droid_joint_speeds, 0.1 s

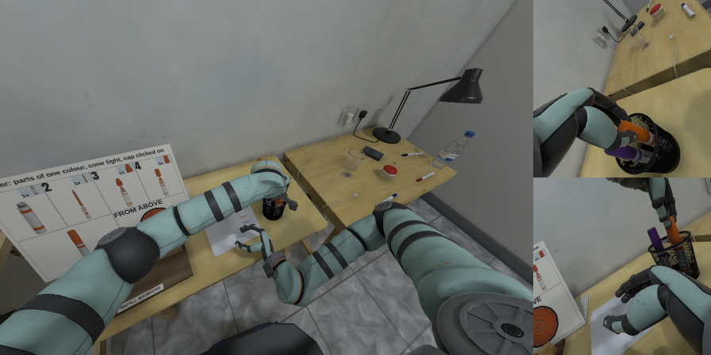R joints 57 48 -102 120 -19 -94 -139, 431 -63 86, 52 82 -26, 84 -54 0, 31, tips 12 18 104, 17 61 106, 4 61 105. L joints 80 0 -60 69 56 -74 56, 514 -219 139, 5 -3 -100, -70 72 -5, 11, tips 13 -28 104, 18 -52 105, 4 -52 105. Torso joints 164. Base. Camera 197 -29 616, 62 -26 -74, -31 -95 7

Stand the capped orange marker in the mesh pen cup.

[0.00, 0.00, 0.00, 0.00, 0.00, 0.00, 0.00, 0.61, 0.000, 0.000, 0.000, 0.000, 0.000, 0.000, 0.000, 0.000, 0.000, -0.03, -0.03, -0.03, -0.05, -0.06, 0.06, -0.01, 1.00, 0.000, 0.040, 0.012, 0.008, -0.023, 0.006, -0.005, -0.020, 0.003, 0.000, 0.000, 0.000, 0.00]
